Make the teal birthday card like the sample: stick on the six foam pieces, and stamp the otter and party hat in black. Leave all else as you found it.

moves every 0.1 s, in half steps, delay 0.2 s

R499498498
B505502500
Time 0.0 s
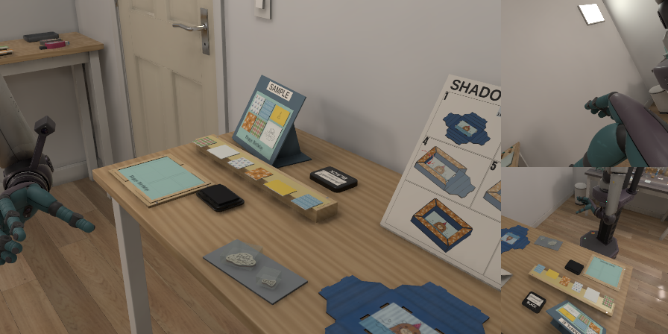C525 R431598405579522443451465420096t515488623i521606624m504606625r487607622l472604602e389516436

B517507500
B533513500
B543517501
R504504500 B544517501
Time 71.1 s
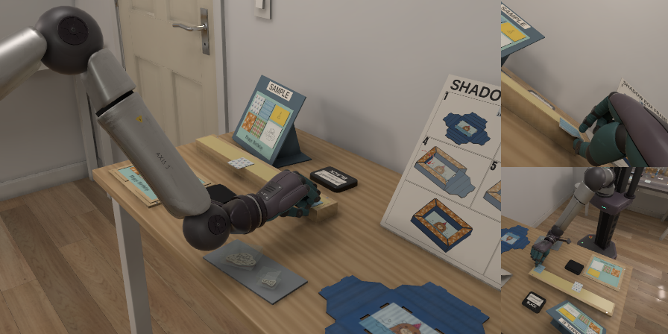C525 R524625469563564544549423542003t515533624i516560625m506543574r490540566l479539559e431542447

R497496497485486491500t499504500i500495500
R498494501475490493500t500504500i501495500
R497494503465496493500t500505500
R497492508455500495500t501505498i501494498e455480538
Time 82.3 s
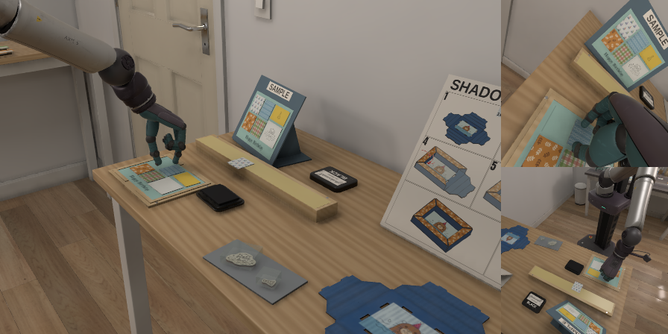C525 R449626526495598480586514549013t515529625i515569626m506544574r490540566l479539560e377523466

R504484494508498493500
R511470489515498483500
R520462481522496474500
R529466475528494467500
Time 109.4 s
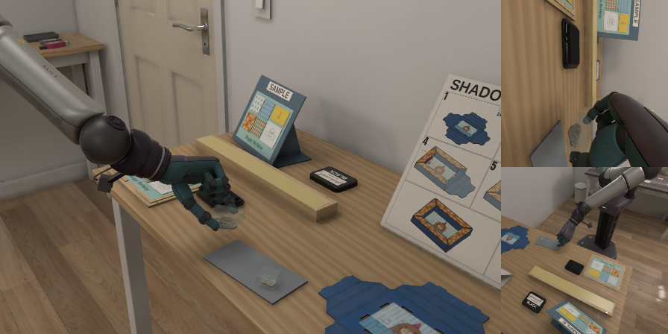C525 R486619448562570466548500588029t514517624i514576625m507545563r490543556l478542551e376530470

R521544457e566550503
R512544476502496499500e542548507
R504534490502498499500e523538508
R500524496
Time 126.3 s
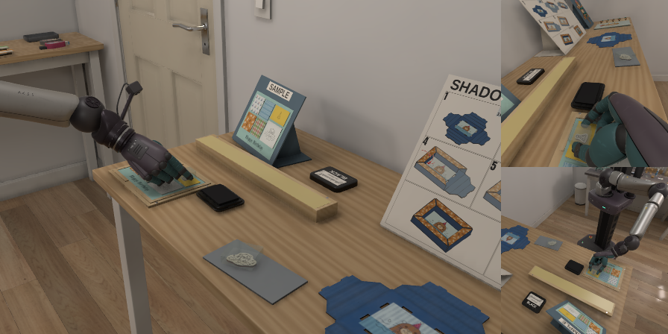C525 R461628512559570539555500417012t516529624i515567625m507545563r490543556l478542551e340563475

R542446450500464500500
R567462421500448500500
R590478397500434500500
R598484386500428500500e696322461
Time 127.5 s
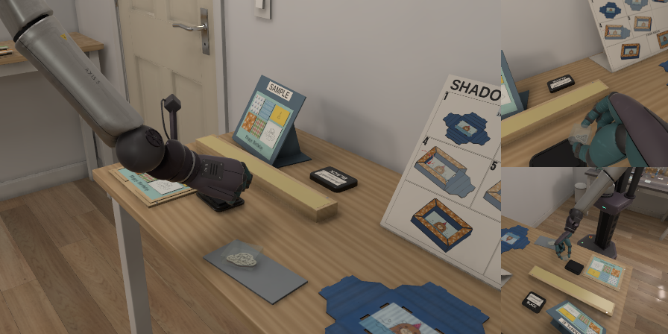C525 R490619476507571570600499491012t514529624i515567625m507545563r490543556l478542551e403517453

R554500368499422503500
R549502366499422503500
R543502368498424501500
R538502370500424500500
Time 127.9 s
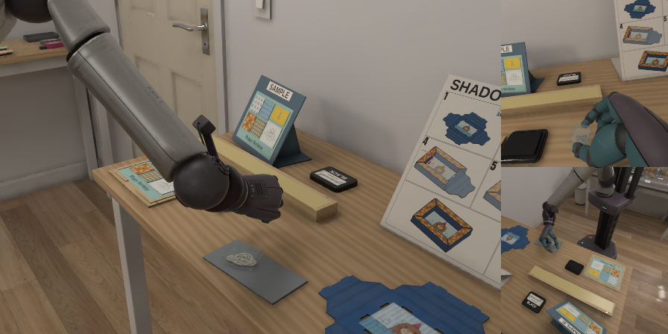C525 R498618457476571566594499534012t514529624i515567625m507545563r490543556l478542551e428523437

R529504376500428500500
R520508384501434502500
R509520401501446502500
R504532420501456502500
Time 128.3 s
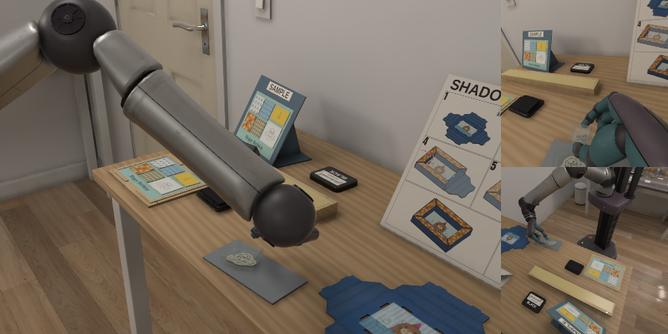C525 R504619435451571550571500570012t514529624i515567625m507545563r490543556l478542551e445537420

R502542447500470500500
R503546471500482500500
R501540487
R498528496
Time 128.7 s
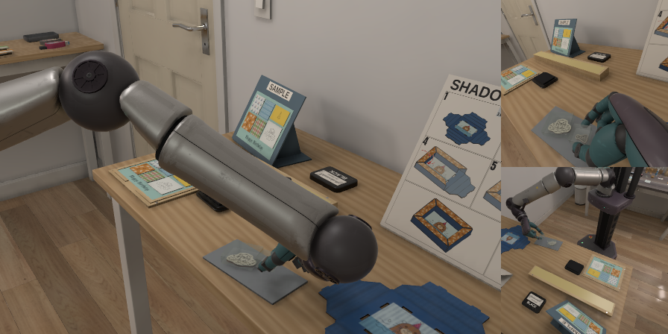C525 R505623421438571534549501587012t514529624i515567625m507545563r490543556l478542551e452551408

R497516499
hold
hold
Rt502526491i504475491
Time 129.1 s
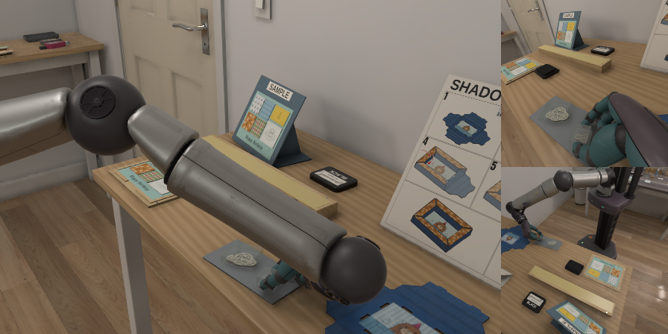C525 R506629419437571532546501589012t515529624i515567625m507545563r490543556l478542551e454557405

Rt501510498i502490498
Rt500499500i500501500
Rt500497500i500503500
Rt500496500i500505500
Rt500488499i500510500m500499505r500499502l500500502
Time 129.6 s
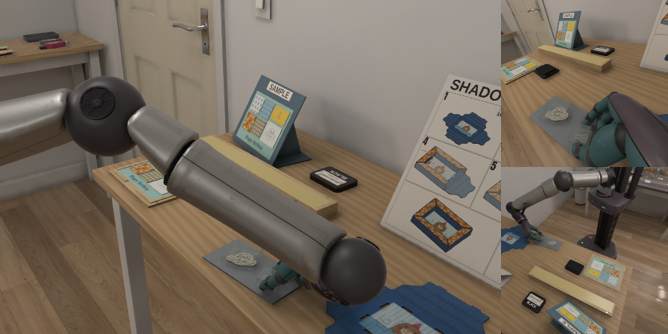C525 R506629419437571532546500589014t515528625i515568625m507545563r490543556l478542551e454557405

Rt500490500m500499506r500498506l501498505
Rt500494500i500503500m500500506r500499505l501497505
R499496498m499500506r500499503l501498505
R503484497m499500505r500498503l500500503
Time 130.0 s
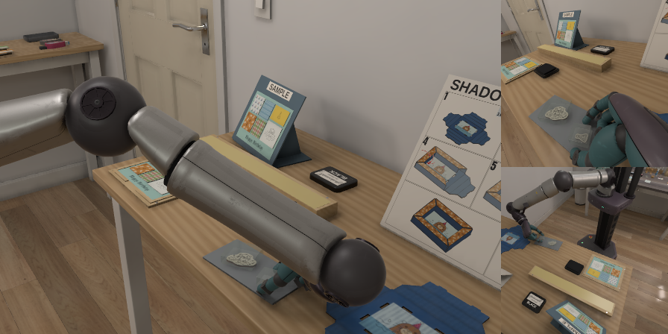C525 R506630419437571532546501589028t515518624i515577625m507544567r490542558l478542553e454557405

R509466494r500498503l500500502
R519442492m500500502l500500502
R530424488r500500502
R535414486
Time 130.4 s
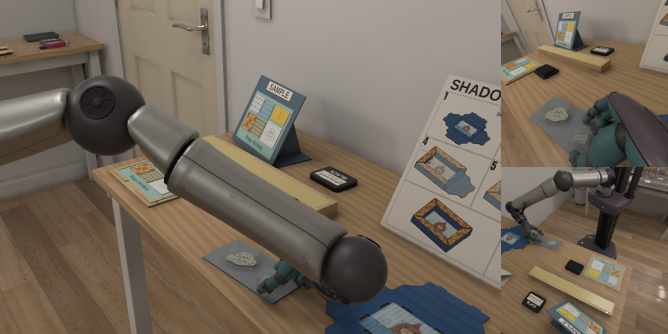C525 R506628419437571532546501589029t515517624i515577625m506544573r490539563l478540558e454556405

R536414481r500501501
R532422483r500501501
R524432486
R515454489
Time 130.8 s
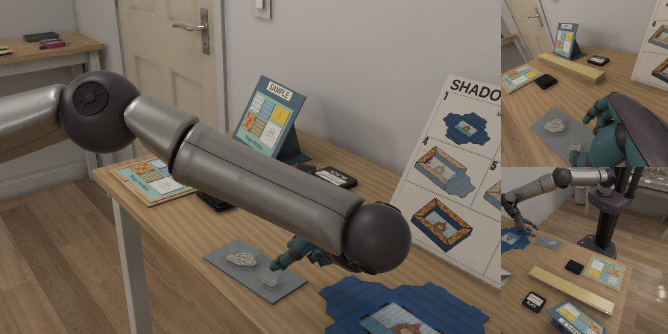C525 R512615417437571532546501589029t515517624i515577625m506544574r490539565l478540559e454554400

hold
R501490497
hold
hold
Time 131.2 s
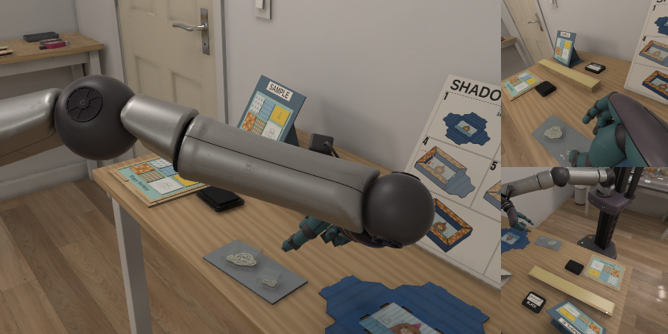C525 R515606414437571532546501589029t515517624i515577625m506544574r490540566l478540559e454554395

hold
hold
hold
R496500502
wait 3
R486500529494492491500t500505500i500496500
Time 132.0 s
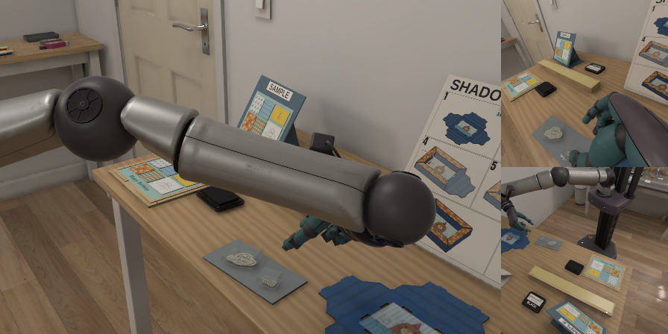C525 R515606415437571532546501589029t515517624i515577625m506544574r490540566l478540559e454554395

R476504562488484481500t500512500i500489500
R461506606479474470500i500489500
R450510633472468462500t501503500i501497500
R434510646468464455500t502513497i502487497m500500498r500500498l501500498
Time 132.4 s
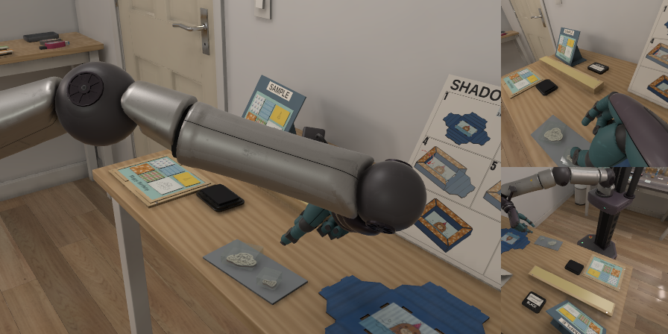C525 R513607420440575527542501591018t515524624i515571625m506544574r490540566l478540559e453551400

R420512647469462450500t501504499i501496499m500500501r501500500l501499500
R404510641473460449500t501515496i501485496m500500498r500500498l501500499
R392508633474460448500t499496502i499504502m500500501r500500501l500500501
R386506629478460446500t500505499i500496499m500500499r499500500l500500499
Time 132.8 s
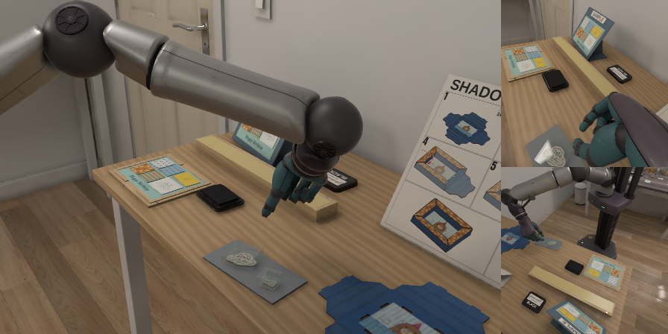C525 R506610440455589506527508596004t516533623i517561624m506544573r490540565l479539558e442538427

R384506629482460445500t499492502i499508502m500500502r500500502l500500501
R388504632486460445500
R393504634488462444500m500500501
R395504636490462444500i499502501
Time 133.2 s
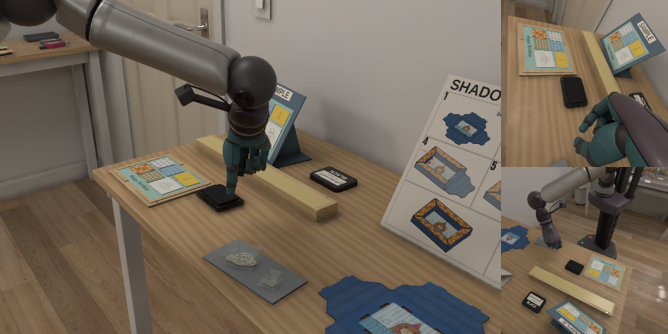C525 R487612464489598485506516599003t515534623i516561624m506544574r490540566l479539559e418525449

R395506634492462443500e341474543
R393512624497460441500e347478528
R388518613502460441500
R388522602506460441500
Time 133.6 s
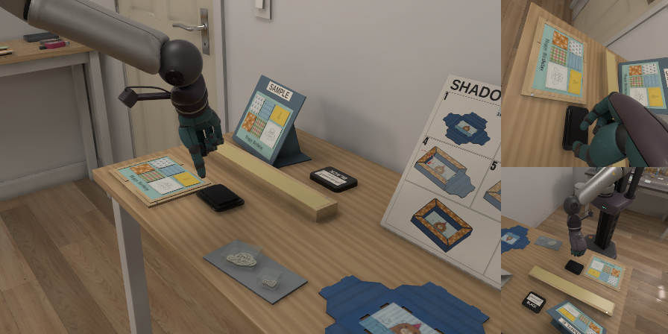C525 R472613486524595481491522597010t515530624i515565625m506544574r490540566l479539559e391517459

R390526597507462443500
R404534593506466450500e411510508
R422542590506472457500e422536525
R444546585506478467500e436558539
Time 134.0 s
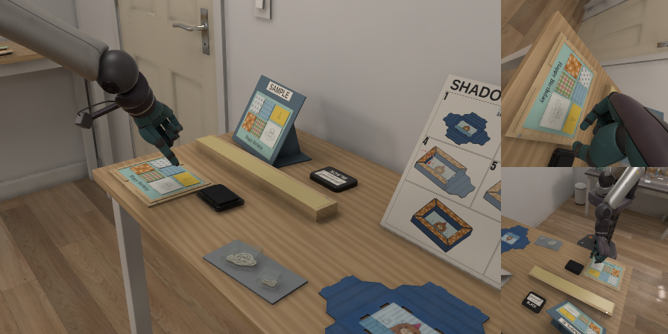C525 R455616504556582493477524594010t515530624i515565625m506544574r490540566l479539559e370514460

R460546577507482474500e446568542
R473538565506486483500e457566537
R480530551505490487500
R488524533503494492500
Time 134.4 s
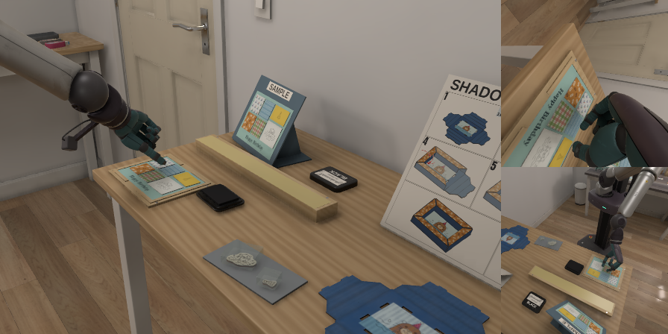C525 R447622517570571502470526592010t515530624i515565625m506544574r490540566l479539559e358521465

R493522516
R497518503
R499514498
R499510498
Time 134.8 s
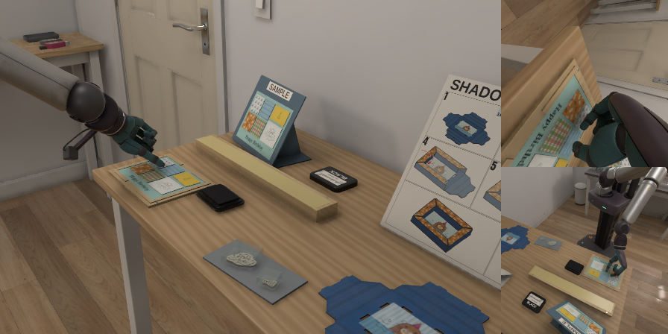C525 R445627524574567507468526591010t515530624i515565625m506544574r490540566l479539559e354529469

R498510496
R498510496
hold
hold
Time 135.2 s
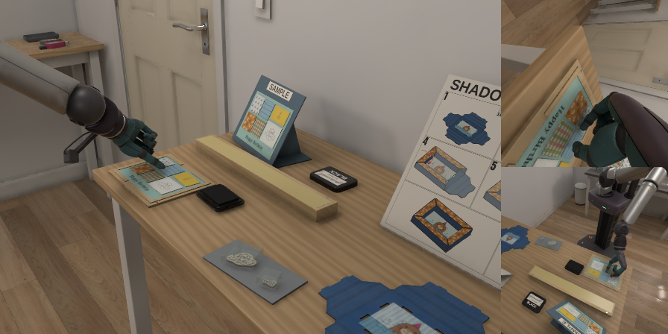C525 R445628524574567507468526591009t515530624i515563625m506544574r490540566l479539559e353531470

R500500494i500503501
R499492492
R497484482
R493480468i500503500
R489480442i499500500
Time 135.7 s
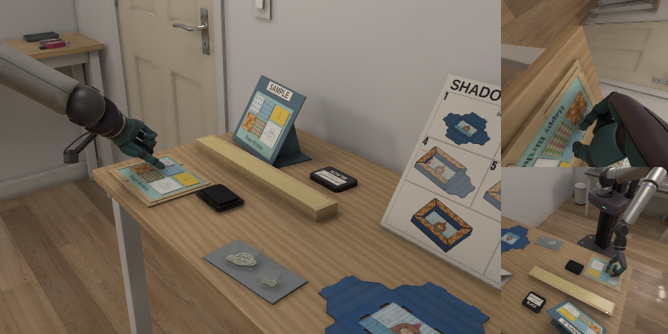C525 R445628524574567507468526591009t515529624i515564625m506544574r490540566l479539559e353531470

R485486420i500499500e466488486
R484498414
R486508424
R490514450
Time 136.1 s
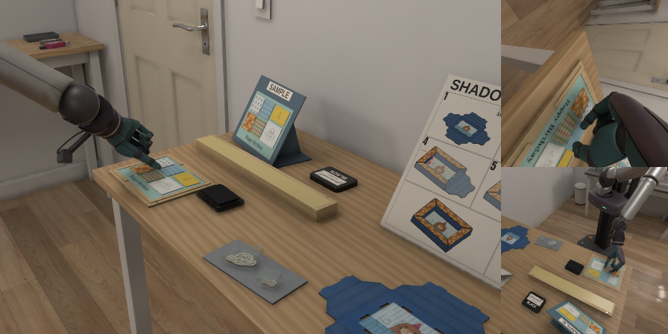C525 R444626519574567507468526591010t515529624i515566626m506544574r490540566l479539559e351527467

R495516472
R497518488
R498516496
R499512498
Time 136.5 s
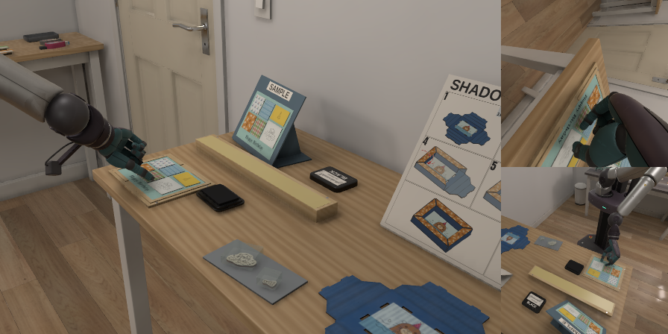C525 R442627508574567507468526591010t515529624i515565626m506544574r490540566l479539559e347529467

Ri500501500
hold
hold
R500498496t500488500i500516500
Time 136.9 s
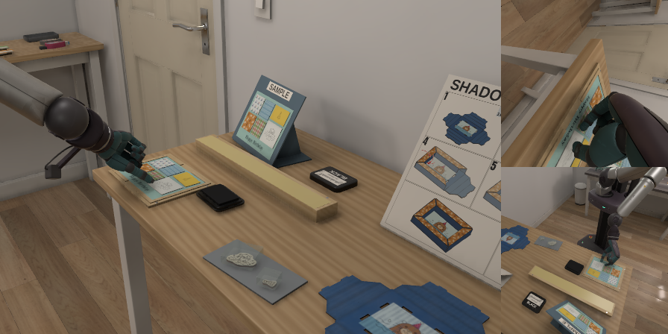C525 R441628507574567508468525591009t515529624i515563625m506544574r490540566l479539559e347530468

R500486494t500480500i500527499
R496468495i500530499
R489448500i501526499
R479424502i501508500e490428450
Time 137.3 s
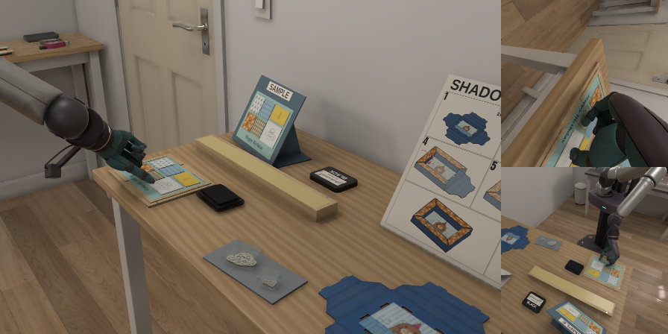C525 R442628507574567507468526591023t515520624i515571625m506544574r490540566l479539559e347529467

R472406505t500499500i500494501
R464398508i499489501
R461396511
R461406511e507410411
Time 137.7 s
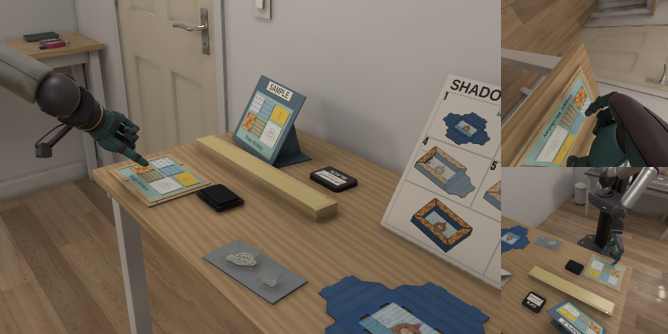C525 R438616508574567507468526591043t515509624i516590625m506544574r490540566l479539559e346519460

R464414513e512424417
R471428509
R476442510
R484462504
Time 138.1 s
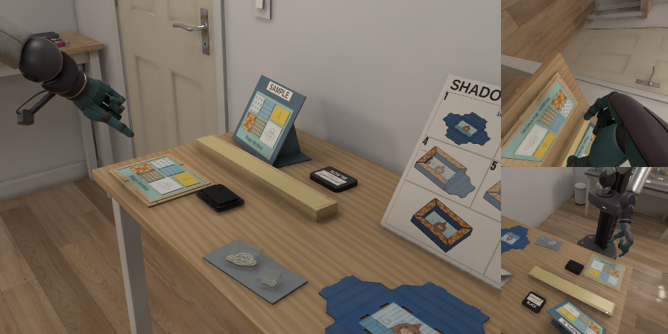C525 R432601510574567507468526591040t515509624i515584625m506544574r490540566l479539559e347503446

hold
hold
hold
hold
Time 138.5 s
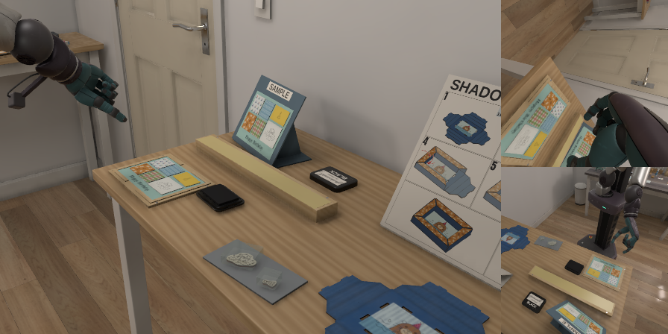C525 R430595511574567507468526591040t515509624i515584625m506544574r490540566l479539559e348497438

hold
hold
R500500496
hold
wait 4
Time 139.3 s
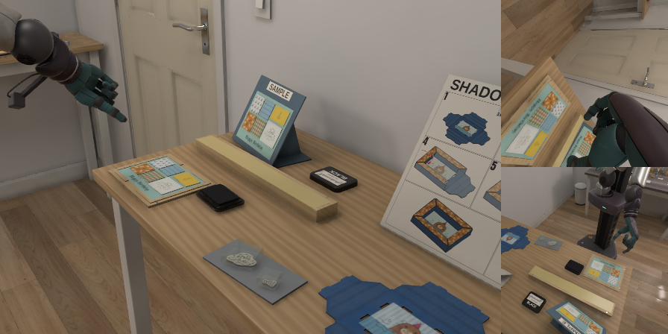C525 R430595510574567507468526591040t515509624i515584625m506544574r490540566l479539559e348497438

hold
hold
hold
hold
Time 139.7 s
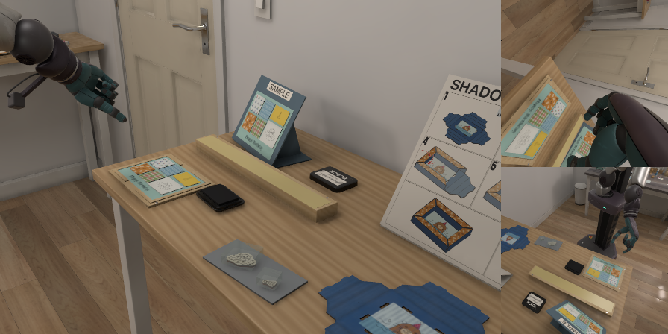C525 R430595510574567507468526591040t515509624i515584625m506544574r490540566l479539559e348497438

hold
hold
hold
hold
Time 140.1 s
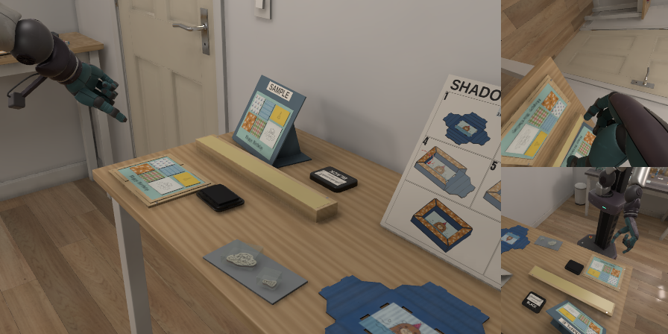C525 R430595510574567507468526591040t515509624i515584625m506544574r490540566l479539559e348497438

done
